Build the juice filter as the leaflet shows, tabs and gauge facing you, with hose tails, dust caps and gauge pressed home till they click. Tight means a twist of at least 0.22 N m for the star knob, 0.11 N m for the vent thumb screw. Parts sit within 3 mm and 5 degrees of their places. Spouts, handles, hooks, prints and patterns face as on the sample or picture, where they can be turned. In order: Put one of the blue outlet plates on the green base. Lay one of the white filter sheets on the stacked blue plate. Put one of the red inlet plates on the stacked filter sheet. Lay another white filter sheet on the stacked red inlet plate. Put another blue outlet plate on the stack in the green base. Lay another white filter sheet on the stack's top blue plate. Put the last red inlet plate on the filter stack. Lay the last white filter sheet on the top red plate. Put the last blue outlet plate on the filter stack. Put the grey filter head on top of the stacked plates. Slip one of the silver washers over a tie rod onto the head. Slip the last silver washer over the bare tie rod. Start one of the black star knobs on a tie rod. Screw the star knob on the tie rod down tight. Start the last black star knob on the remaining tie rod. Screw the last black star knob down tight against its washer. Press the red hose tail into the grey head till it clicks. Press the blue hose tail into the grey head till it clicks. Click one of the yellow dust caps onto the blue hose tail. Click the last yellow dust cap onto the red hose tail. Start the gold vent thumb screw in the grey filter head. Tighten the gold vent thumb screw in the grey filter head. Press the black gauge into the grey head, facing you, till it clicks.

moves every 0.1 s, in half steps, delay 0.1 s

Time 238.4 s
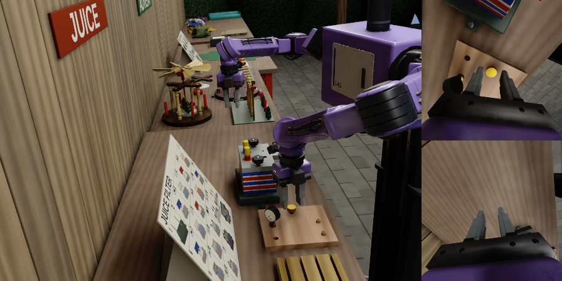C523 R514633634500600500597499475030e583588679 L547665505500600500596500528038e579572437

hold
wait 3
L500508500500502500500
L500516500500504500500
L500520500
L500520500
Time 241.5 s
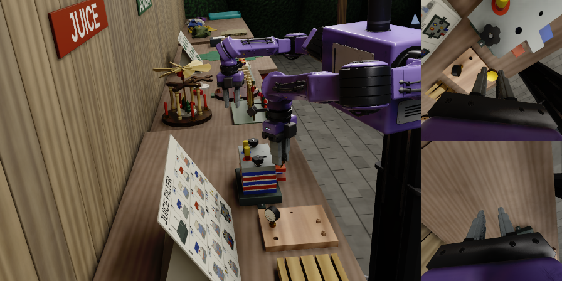C523 R514633634500600500597500475030e583588679 L542638523500600500571500570023e571563447

L472490605502450500500
L472494609502450500500
L472498607502450500500
L475500599502454502500
L479510578502464502500
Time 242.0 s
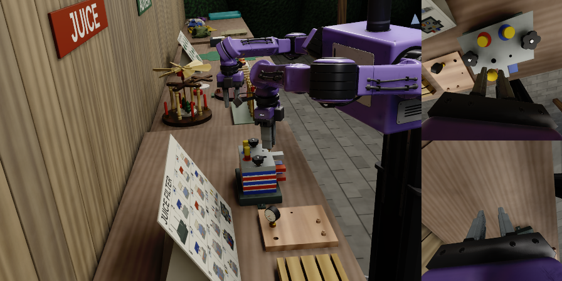C523 R514633634500600500597500475030e583588679 L536635544501600500542500591023e561564466

L486518554500476502500
L493524529500486500500
L496524511
hold
hold
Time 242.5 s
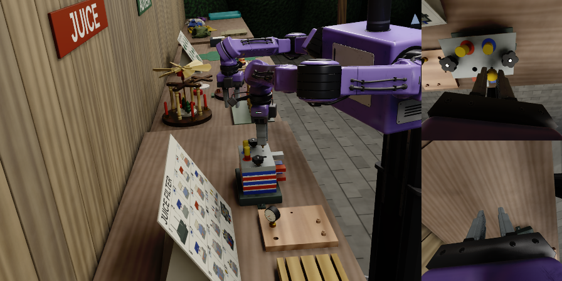C523 R514633634500600500597500475030e583588679 L533638556500600500525500597023e557568477

hold
hold
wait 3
L500504498500500502500
L500506498
L500508498
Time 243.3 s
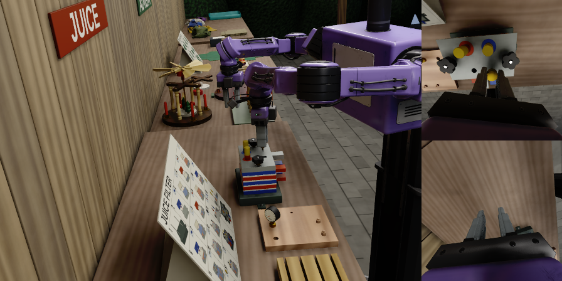C523 R514633634500600500597500475030e583588679 L533639556500600500525500597023e557569477

L500508500
L500506500
L502504500
hold
hold
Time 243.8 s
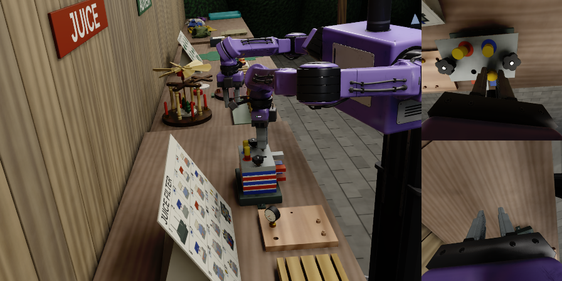C523 R514633634500600500597500475030e583588679 L533641555500600500525500597023e557569477

hold
L500504500
L500506500
L500508500
hold
hold
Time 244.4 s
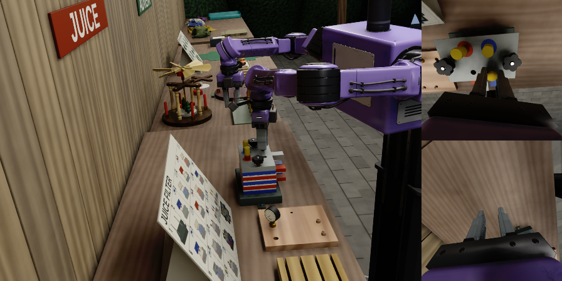C523 R514633634500600500597500475030e583588679 L533642555500600500525500597023e557570477

L500502500500544500500
L500502500500586500500
L500502500502622500500
L500502500502634500500
L500502500500638500500
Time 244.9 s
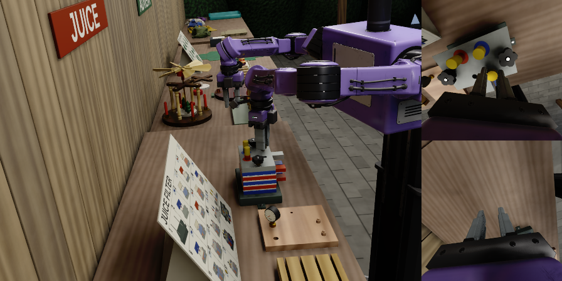C523 R514633634500600500597500475030e583588679 L533642555500600500558500582023e557568477

L500502498500638500500
L500502498500638500500
L500502498500638500500
L500502498500640500500
L500502498500640500500
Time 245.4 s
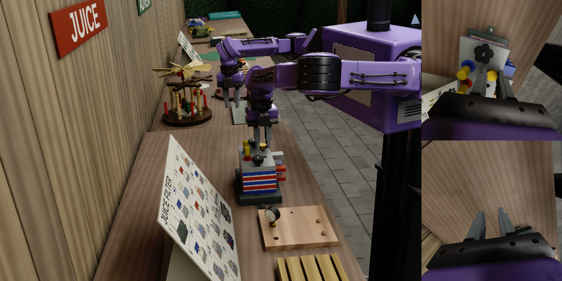C523 R514633634500600500597500475030e583588679 L533642556500600501600500508023e558564478

L500502498500638500500
L500502498500638500500
L500502498500638500500
L500502498500638500500
L500502498500640500500
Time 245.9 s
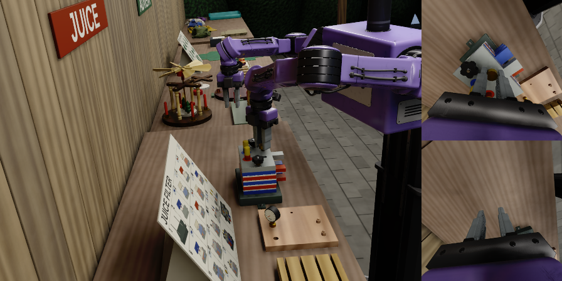C523 R514633634500600500597500475030e583588679 L533642556500600500555500416023e558561479

L500502498500640500500
L500502498500638500500
L500502498500630500500
L500502498500594500500
L500502498500554500500
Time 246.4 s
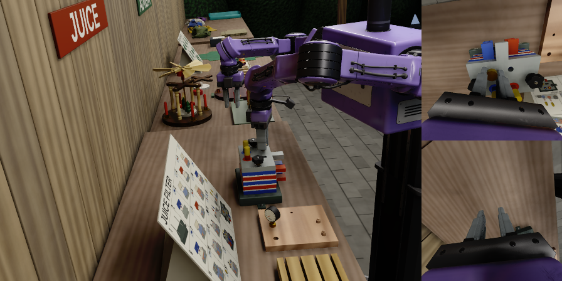C523 R514633634500600500597500475030e583588679 L533642556501600500462500407023e558559480

hold
hold
hold
hold
L500502498500500500510
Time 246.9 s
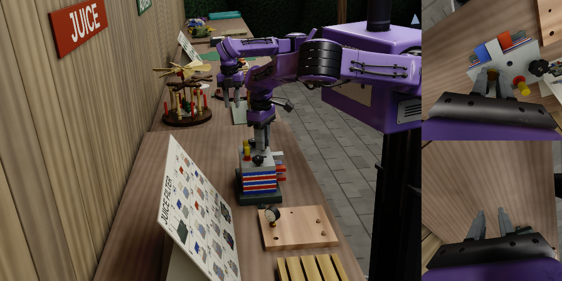C523 R514633634500600500597500475030e583588679 L533642555500600500441500419023e558558481

L500502498500500500508
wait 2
L500502498500498500500
hold
L500500500500474500500
L500500500500432500500
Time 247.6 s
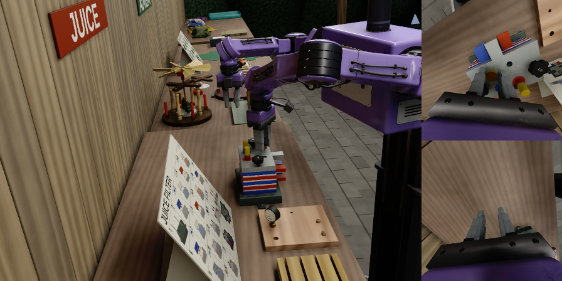C523 R514633634500600500597500475030e583588679 L533642555500600500441500419031e558558481

L500500500500390500500
L498500500500366500500
L500500500500358500500
L500500500500354500500
L500500500500354500500
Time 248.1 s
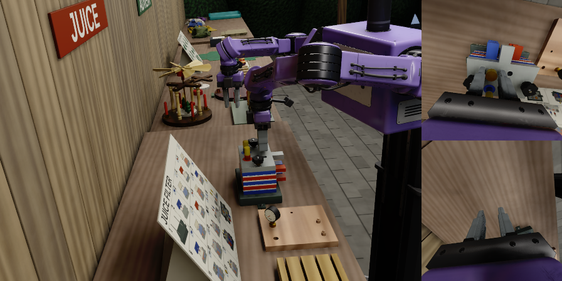C523 R514633634500600500597500475030e583588679 L533642555501600500506500400031e558560480

L500500500500354500500
L500500500500354500500
L500500500500354500500
L500500500500354500500
L500500500500354500500
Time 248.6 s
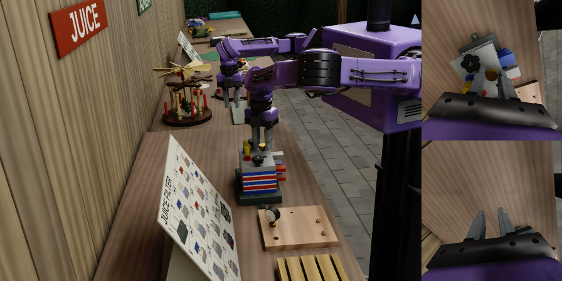C523 R514633634500600500597500475030e583588679 L533642555501600500589500454031e558563479

L502500500500354500500
L500500500500354500500
L500498500500354500500
L500500498500352500500
L500500498500352500500
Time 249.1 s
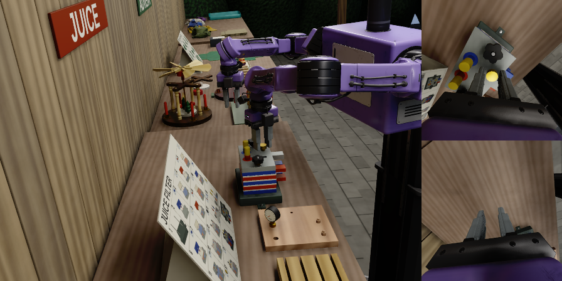C523 R514633634500600500597500475030e583588679 L533642556500600501586500552031e557567477

L500500500500354500500
L500500500500354500500
L500500500498354500500
L500500500498354500500
L500500500498354500500
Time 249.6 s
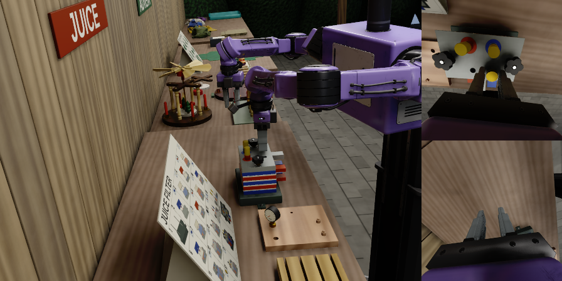C523 R514633634500600500597500475030e583588679 L533642555500600501499499600031e557571476

L500500500500354500500
L500500500500354500500
L502500498500354500500e500538498
L500500498500354500500
L500500498500354500500
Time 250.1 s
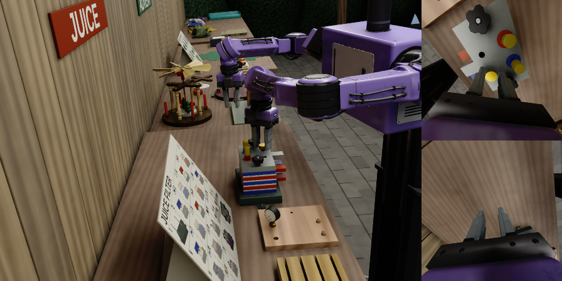C523 R514633634500600500597500475030e583588679 L533642555500600500414500551030e557577476

L500500500500354500500
L500500500500378500500
L500500500500422500500
hold
hold
